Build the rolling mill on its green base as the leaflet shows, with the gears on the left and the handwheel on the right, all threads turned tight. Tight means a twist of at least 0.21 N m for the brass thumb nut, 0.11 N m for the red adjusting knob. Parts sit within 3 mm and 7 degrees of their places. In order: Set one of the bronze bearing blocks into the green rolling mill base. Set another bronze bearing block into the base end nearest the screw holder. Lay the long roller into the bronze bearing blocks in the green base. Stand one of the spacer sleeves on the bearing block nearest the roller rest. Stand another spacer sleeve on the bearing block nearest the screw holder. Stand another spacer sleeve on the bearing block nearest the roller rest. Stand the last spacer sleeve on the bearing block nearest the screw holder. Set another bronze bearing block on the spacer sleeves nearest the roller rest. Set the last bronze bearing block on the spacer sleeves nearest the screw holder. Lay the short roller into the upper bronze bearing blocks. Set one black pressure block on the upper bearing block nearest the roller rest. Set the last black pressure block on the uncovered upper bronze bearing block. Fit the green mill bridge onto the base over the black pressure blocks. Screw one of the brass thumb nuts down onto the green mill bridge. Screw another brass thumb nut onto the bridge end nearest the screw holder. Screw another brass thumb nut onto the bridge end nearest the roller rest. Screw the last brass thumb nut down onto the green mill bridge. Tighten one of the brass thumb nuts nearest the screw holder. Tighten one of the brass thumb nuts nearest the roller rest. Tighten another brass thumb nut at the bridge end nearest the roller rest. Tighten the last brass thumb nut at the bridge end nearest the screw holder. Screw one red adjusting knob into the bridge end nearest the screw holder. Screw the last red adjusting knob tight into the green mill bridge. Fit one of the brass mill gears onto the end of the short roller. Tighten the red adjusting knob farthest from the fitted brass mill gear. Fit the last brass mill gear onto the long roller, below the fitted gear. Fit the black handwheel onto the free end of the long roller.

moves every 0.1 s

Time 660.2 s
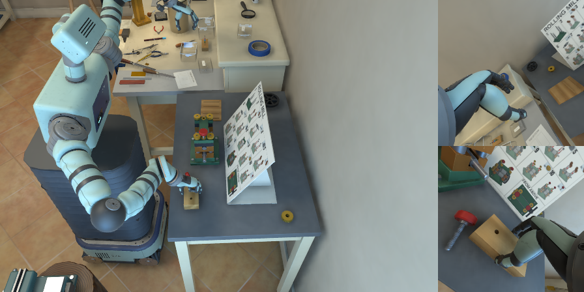C549 R472771427500600499600500505033t513508605i513571605m506537555e424697362 L465682577500600500401500486048t513491604i517431606m504430605e384666613

R501499484501502500500m500501498
R500499486
R500498490
R500499495
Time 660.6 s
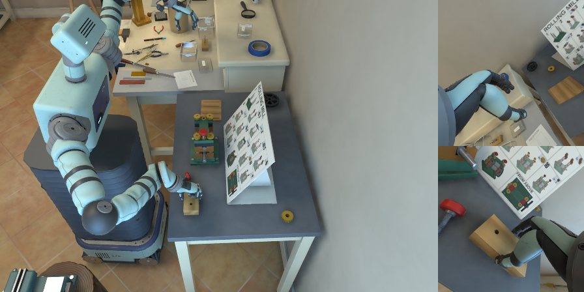C549 R473771421500600500600500503034t513508605i513571605m506538553e420695359 L465682577500600500401500486048t513491604i517431606m504430605e384666613

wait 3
Rt500508500i500492500
Rt500499500i500499500
Ri500501500
Rt500499500i500501500
Rt500498500i500502500
Rt500498500i500503500
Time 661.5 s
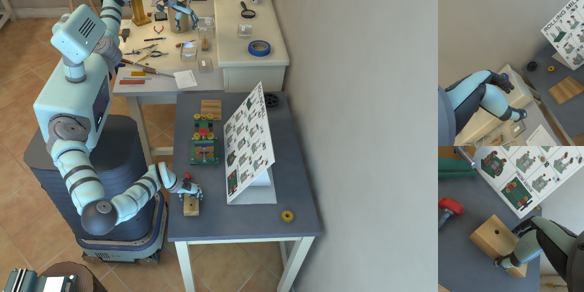C549 R473771421500600500600500503038t513505605i513574605m506538553e419695359 L465682577500600500401500486048t513491604i517431606m504430605e384666613

Rt500493500i500507500m500499503
Rt500494500m500500505
Rt500496500i500503500m500500505
R499495500m500500505
